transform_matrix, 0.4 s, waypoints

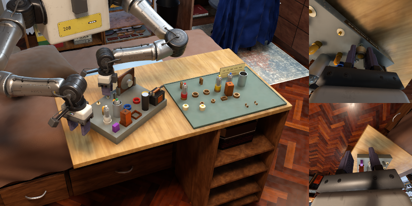R 579 -236 979, 0 0 -100, -87 -49 0, 42. L 291 13 866, 0 0 -100, -74 68 0, 27. Base. Camera 1488 -525 1829, -65 43 -62, 55 84 1
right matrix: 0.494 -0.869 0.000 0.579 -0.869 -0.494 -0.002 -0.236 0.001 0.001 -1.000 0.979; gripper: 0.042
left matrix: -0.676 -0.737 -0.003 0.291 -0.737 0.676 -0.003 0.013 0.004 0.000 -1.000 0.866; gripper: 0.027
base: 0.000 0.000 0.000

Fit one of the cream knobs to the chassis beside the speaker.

left matrix: -0.677 -0.736 -0.003 0.292 -0.736 0.677 -0.003 0.014 0.004 0.000 -1.000 0.855; gripper: 0.000
